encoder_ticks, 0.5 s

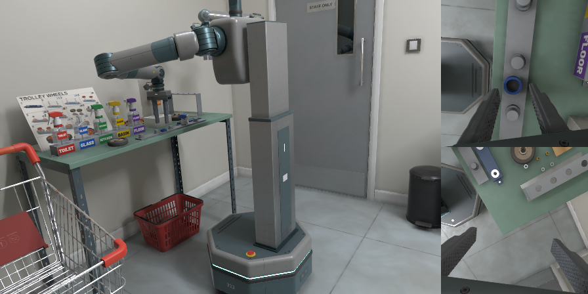R joints 122 58 -102 113 -69 97 3, 512 -329 1217, 0 0 -100, 79 -61 0, 125. L joints 79 44 -99 127 -107 82 8, 458 183 904, 0 0 -100, 97 22 1, 50. Torso joints 775. Base. Camera -887 1410 1222, 59 -76 -26, -80 -60 -8
3435,2703,891,3334,1268,3156,2078,125,2943,2544,925,3496,829,2982,2143,50,775,0,0,2048

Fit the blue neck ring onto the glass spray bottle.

3435,2703,891,3334,1268,3156,2078,125,2915,2542,912,3481,795,2966,2139,47,775,0,0,2048
